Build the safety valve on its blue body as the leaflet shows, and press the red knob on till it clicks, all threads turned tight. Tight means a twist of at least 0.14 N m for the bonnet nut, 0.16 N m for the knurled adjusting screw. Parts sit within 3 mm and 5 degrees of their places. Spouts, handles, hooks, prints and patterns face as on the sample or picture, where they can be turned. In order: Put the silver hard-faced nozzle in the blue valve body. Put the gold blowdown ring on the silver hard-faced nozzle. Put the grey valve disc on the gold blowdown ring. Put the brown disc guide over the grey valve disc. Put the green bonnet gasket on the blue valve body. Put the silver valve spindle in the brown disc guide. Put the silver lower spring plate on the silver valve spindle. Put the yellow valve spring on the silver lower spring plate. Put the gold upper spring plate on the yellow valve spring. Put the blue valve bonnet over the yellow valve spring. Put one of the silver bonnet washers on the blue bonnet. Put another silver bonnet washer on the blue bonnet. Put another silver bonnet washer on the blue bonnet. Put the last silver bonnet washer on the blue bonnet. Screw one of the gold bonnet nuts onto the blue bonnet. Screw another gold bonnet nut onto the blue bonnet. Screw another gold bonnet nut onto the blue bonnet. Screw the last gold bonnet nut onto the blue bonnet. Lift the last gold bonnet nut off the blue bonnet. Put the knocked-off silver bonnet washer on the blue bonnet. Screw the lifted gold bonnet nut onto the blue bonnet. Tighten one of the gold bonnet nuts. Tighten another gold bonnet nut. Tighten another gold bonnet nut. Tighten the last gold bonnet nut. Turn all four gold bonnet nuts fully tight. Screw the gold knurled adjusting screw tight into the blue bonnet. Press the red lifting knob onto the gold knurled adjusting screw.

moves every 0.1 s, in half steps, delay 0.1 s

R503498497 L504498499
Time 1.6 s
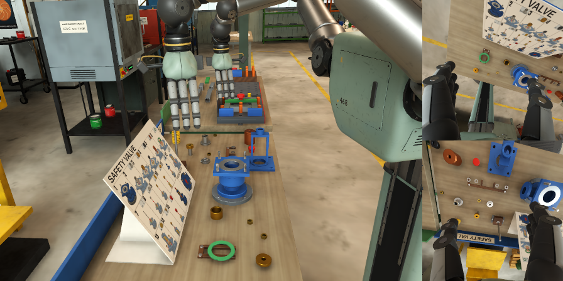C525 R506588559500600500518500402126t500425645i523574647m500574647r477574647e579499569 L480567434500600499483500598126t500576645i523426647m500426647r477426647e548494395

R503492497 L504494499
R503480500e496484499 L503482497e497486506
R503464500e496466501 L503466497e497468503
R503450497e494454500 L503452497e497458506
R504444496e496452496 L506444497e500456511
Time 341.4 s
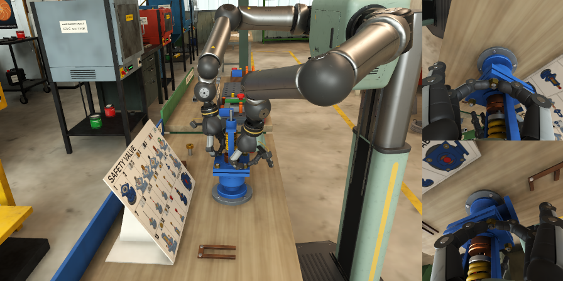C525 R500634511518598491546500589010t500483629i523585642m500512631r477586642e514523576 L522634486488596525410500457012t500517629i523414641m500487631r477414641e553542401

Ri500497502r500498501
Ri500499500 Li500505502r500502501
Li500504502
Ri500500499r500498501
R503498503500502500500i500498501 L501498501500502500500
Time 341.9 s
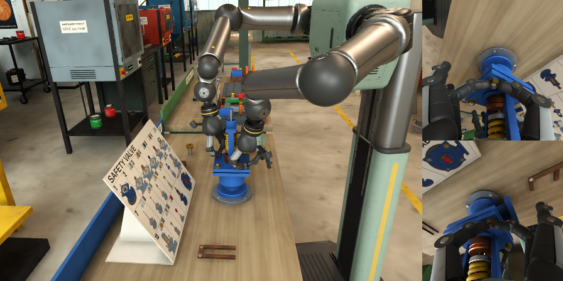C525 R500634511518598491545500589010t500483629i523583643m500512631r477583643e514523575 L522634486488596524410500457012t500517629i523421644m500488631r477418644e554542401

R503498503500510500500i500496502 L501498501500508500500
R503498503500514500500 L501498501500512500500
R503498503499516501500 L501498501500512500500
R503498503500516500500 L501498501500512500500
R501498501500516500500 L501498501500512500500
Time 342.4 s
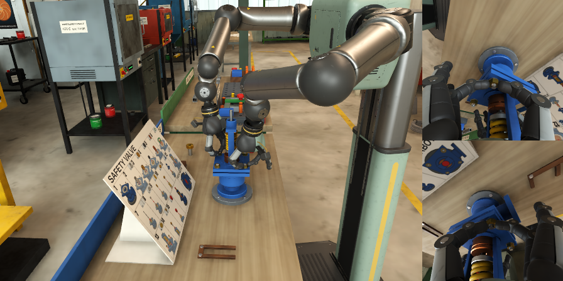C525 R500634511517598490553500585011t500483629i523579645m500512631r477582644e514524578 L522634486490596525407500463012t500517629i523422645m500487631r477418644e554542401

R501500501500514500500 L501498501499510501500
hold
hold
hold
L501500501500506500500
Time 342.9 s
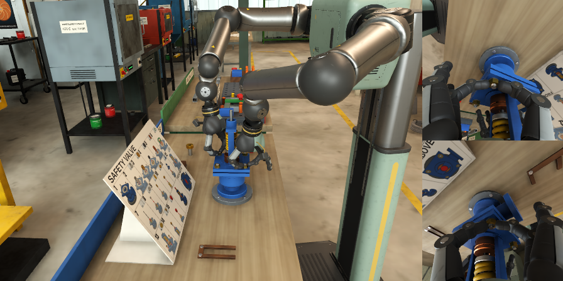C525 R500634511516598488559500581011t500483629i523579645m500512631r477582644e514524579 L522634486491596526405499468012t500517629i523422645m500487631r477418644e554542401

L501500501500510500500
L501498501500510500500
L501500501500508500500
L501500501500508500500
hold
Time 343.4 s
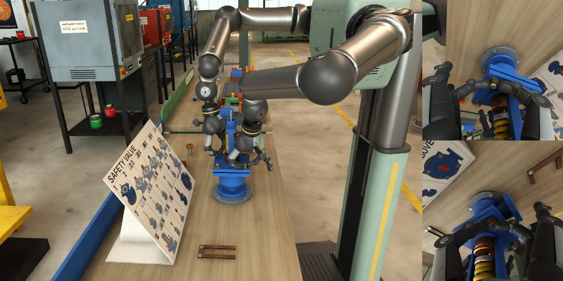C525 R500634511516598488559500581011t500483629i523579645m500512631r477582644e514524579 L522634486492596526404499473012t500517629i523422645m500487631r477418644e554542401

L501500501500504500500
hold
hold
Rt500519487i500499500m500471477r500499500
Rt500515495i500503498m500474485r500502498
Rt500492514i500511494m500498511r500510494
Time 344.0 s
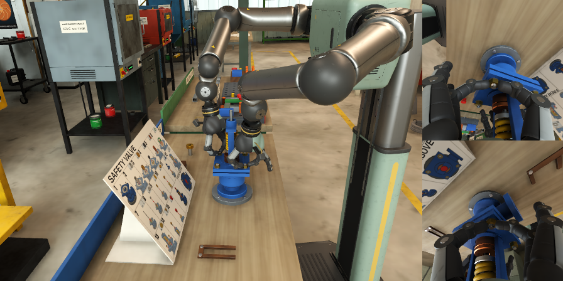C525 R500634511516598488559500581011t500483629i523579645m500512631r477581644e514524579 L522634486493596527403500476012t500517629i523422645m500487631r477418644e554542401

Rt500462520i500517490m500538520r500516490
Rt500448515i500517489m500554515r500516489
Rt500445507i500513491m500553509r500513490
Rt500458501i500509493m500535498
Rt500476495m500519495
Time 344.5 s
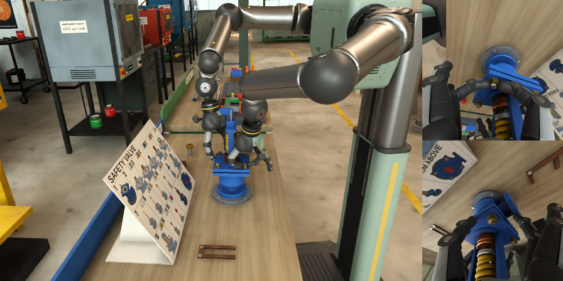C525 R500632512515598488560501580089t500448650i523598633m500555651r477598633e514524580 L522634486493596527403499475012t500517629i523422645m500488631r477418644e554542401

Rt500490497m500511497
R506494503t500496499m500506498
Rt500498499 L503498503500500500500
hold
hold
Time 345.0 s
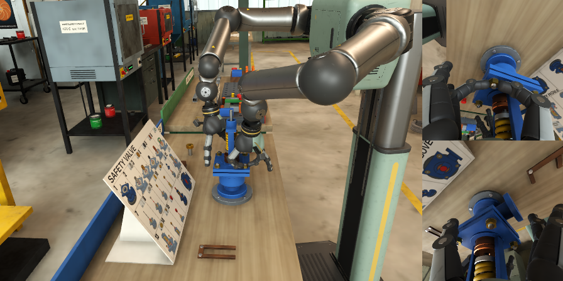C525 R500634511516598488560500580126t500426645i523602630m500574647r477602629e514525579 L522634486493596527403500475012t500517629i523422645m500488631r477418644e554542401

hold
R497486511t500501500m500499500 Lt500481487m500529476r500501500
R488476525t500504500m500495500 L504496501t500491495m500514492
R478474546501500501500t500508500m500492500 L507484490497502500500t500501500m500501500r500499500
R469482566503500503500t500510500m500490500 L516472473496502499500m500499500r500499500
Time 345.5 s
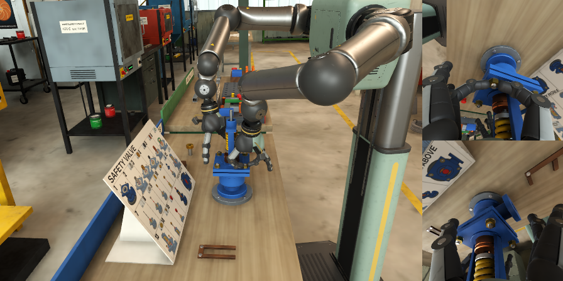C525 R499631513516598488560500580126t500427645i523602630m500572647r477602629e514523581 L522634486493596527403500475012t500518630i523422645m500488631r477419644e554542401

R462490581503500506500t500511500m500490500 L533472445493502498500
R457496591504498507500t500509500m500490500 L549480419489502497500t500503500i500490495m500494500r500492495
R456504595504498507500t500507500m500489500 L561496402482500495500t500505500i500484491m500492500r500489493
R453510598506498509500t500506500m500489500 L568514395480500494500t500508500i500484490m500490500r500488492
R456516595506498509500t500506499m500489500 L565528398480500494500t500505500i500487491r500488492
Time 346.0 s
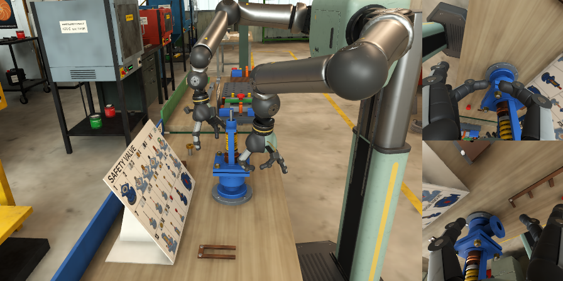C525 R488629535511599492559500581098t500440646i523602630m500556647r477602629e515519595 L532629468495598518403500476018t500520629i523414641m500484631r477412641e566537392

R456518598506500509500t500506499m500489500e508518545 L564536399477500494500i500489492r500490492e558498471
R457522597506500509500t500507499m500488500e508532545 L558542410482500495500r500492494
R457526597506500509500t500508500m500490500e509534547 L548546426486500497500i500496496
R460530591506498506500t500509500m500495500e507528533 L533544454492500497500
R460532586506498506500t500509500m500497500e507538527 L517534478496500499500i500499499r500499499
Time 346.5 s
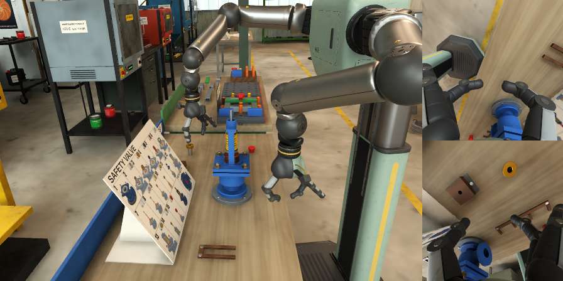C525 R476635562504600497558500581072t500449645i523602630m500539647r477602629e518523609 L547640442499600502403500477030t500525629i523398630m500477631r477398630e583538383

R466536577503500506500t500509500 L506520492
R474534562501500504500t500504500m500499500 Li500497498
R482530542t500508499i500499501m500484497r500498502 Li500497497
R493524518t500501500i500500499m500499500r500501500 Li500498498
R500512506501500501500t500503500
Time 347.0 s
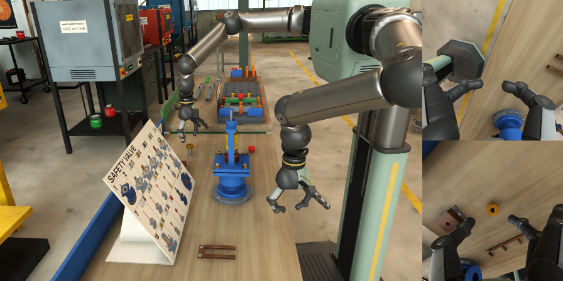C525 R468645580501600499558500582057t500459645i523602630m500534646r477602629e519531615 L549645439500600500403500477031t500525629i523399631m500477631r477398629e585539383

Rt500502500i500502498
Ri500502498
hold
R501502501i500503497m500498500
R503516500t500505500m500495500r500501499
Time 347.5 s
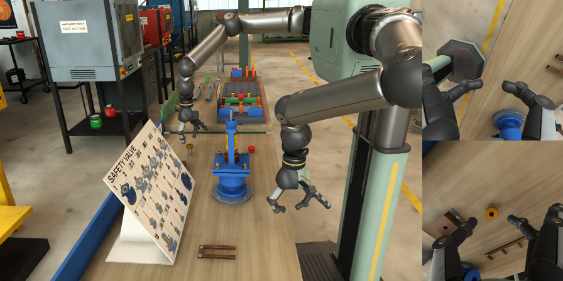C525 R467646581500600500558500582056t500462645i523599632m500535647r477602630e519532614 L549645439500600500403500477031t500525629i523398629m500477631r477398629e585539383

R503532497m500495500
R501536499t500505500m500495500
R503532500t500505500m500495500
R503516500t500505500m500495500
Rt500505500m500494500
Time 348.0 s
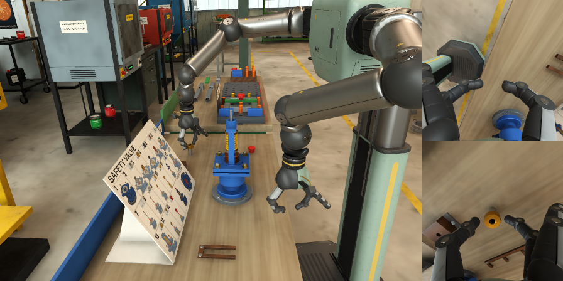C525 R467654581500600500558500582043t500468645i523599632m500529647r477601630e519537612 L549645439500600500403500477031t500525629i523398629m500477631r477398629e585539383

R501498501t500505500m500494500
Rt500505500m500494500
Rt500505500m500494500
Rt500505500m500494500
Rt500505500m500498500
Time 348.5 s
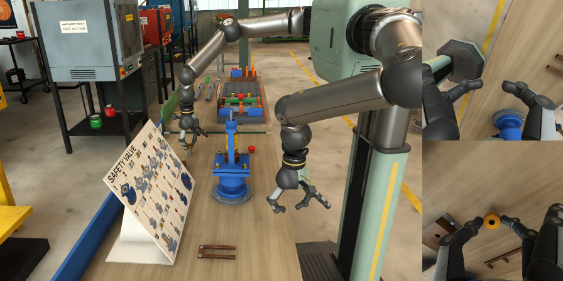C525 R467654581500600500558500582029t500474645i523599632m500521647r477601630e519537611 L549645439500600500403500477031t500525629i523398629m500477631r477398629e585539383

Rt500503499i500503497m500493498r500501499
Rt500510497i500501499m500482493r500498501
Rt500516494i500498502m500472487r500495504
R501496501t500518493i500495504m500471486r500493505
R503490500t500520493i500494504m500471487r500495504
